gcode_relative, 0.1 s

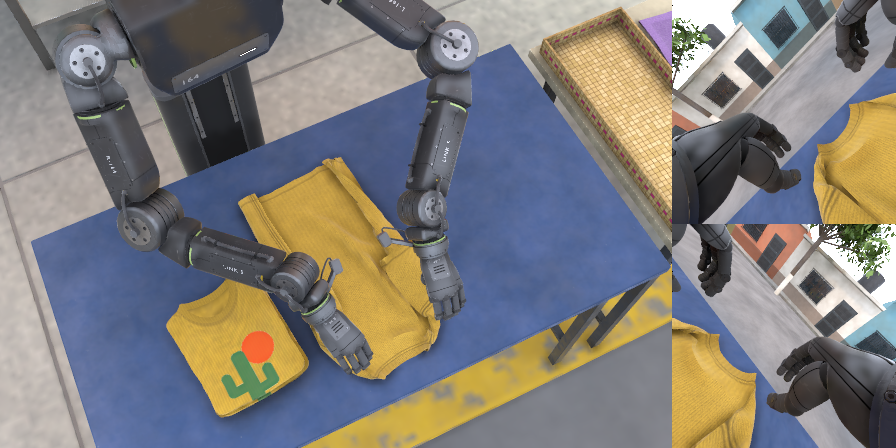R 647 -29 872, 25 6 -97, 94 21 26, 25, tips 13 21 105, 18 58 105, 3 58 105, -11 58 102, -23 60 92. L 646 146 872, 24 -5 -97, -95 21 -24, 25, tips 13 -20 104, 18 -58 105, 3 -58 105, -10 -58 102, -23 -60 91. Base. Camera 1015 -224 2268, -40 19 -90, 50 86 -4

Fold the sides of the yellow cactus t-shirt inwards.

T1 G91 G1 X-10.2 Y-2.3 Z7.0 A0.1 B1.2 C0.2 S24.4
T2 G91 G1 X-10.9 Y1.7 Z6.7 A0.4 B1.0 C-0.7 S24.9
